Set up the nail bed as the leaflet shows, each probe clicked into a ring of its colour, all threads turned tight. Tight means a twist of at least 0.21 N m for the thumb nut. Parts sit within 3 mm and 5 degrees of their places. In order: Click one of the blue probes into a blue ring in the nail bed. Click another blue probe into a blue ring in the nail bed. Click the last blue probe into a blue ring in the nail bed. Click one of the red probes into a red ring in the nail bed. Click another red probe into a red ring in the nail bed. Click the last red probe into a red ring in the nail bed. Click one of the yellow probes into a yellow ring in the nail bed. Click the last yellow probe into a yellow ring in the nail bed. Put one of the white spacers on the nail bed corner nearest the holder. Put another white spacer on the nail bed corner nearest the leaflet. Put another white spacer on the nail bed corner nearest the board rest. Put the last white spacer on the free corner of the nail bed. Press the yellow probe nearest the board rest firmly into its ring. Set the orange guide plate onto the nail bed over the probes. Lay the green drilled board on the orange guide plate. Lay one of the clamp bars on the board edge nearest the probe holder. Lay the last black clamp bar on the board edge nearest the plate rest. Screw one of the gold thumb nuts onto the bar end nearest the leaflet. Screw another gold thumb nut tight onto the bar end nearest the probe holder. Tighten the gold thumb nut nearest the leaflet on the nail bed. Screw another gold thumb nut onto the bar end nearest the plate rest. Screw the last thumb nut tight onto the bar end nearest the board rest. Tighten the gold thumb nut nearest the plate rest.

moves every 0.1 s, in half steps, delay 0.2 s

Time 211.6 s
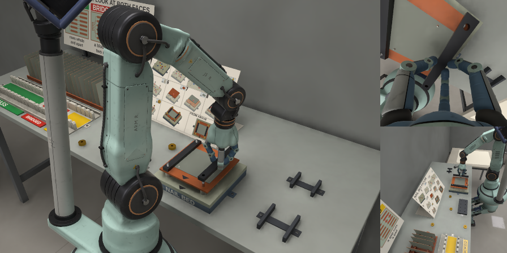C534 R516685472493600506579510440020t500478647i511511644m489511644e467566430

R500504502
R499510506
R500516504
R500518502
R500516500
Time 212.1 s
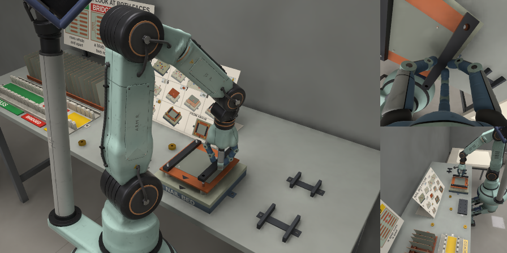C534 R516687473493600506579510440020t500478647i511511644m489511644e468566431

R500514500
R500510500
R502504500
hold
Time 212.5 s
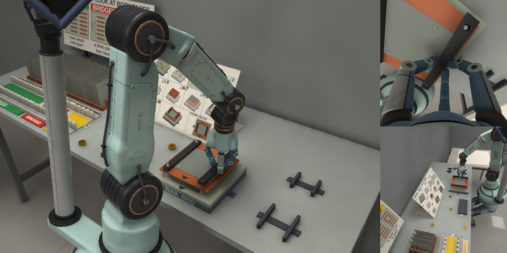C534 R516690473493600506579510440019t500478647i511511644m489510644e470566433

R500500502
hold
R500502502
R498502502
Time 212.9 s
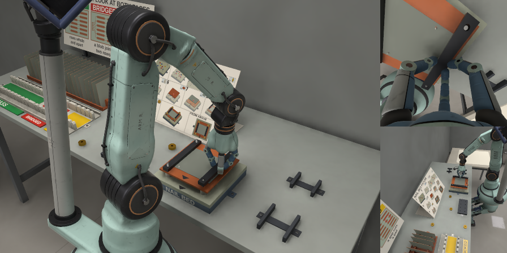C534 R516691473493600506579510440019t500478647i511511644m489511644e471567433

R498502500
hold
R500502498498500500500
R502504498
hold
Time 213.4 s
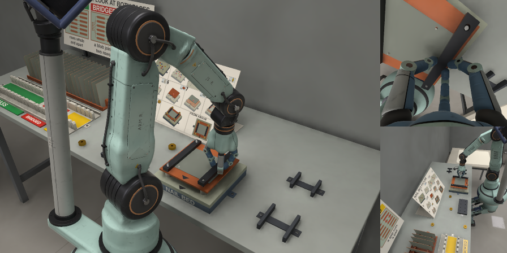C534 R516691473493600506579510440019t500478647i511511644m489511644e471567433

R502510500
R500516500
R500516500i496492497m503493497
R500516500
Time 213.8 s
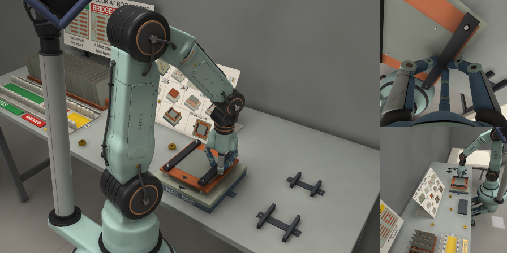C534 R516691473493600506579509440018t500478647i510510644m490510643e471567433

hold
Ri499492499m501493499
hold
hold
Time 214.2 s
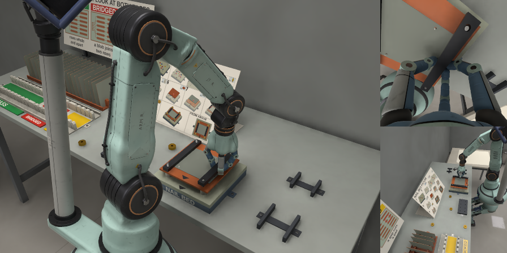C534 R516692473493600506579509440016t500478647i508510642m491510642e472567434

R498504500
R498498500i500491498m500492499
hold
hold
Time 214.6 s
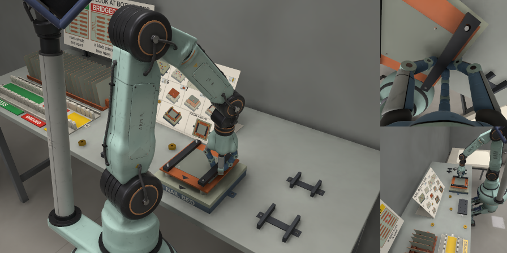C534 R516692473493600506579509440017t500478647i508510643m491510643e472567434

R500500498
R502500498i496493497m503494497
hold
R500502502
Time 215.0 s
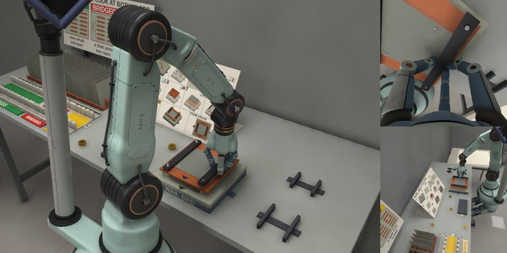C534 R516692473493600505579509440017t500477647i508510643m491510643e472567434

hold
R498500502
R498500500
hold
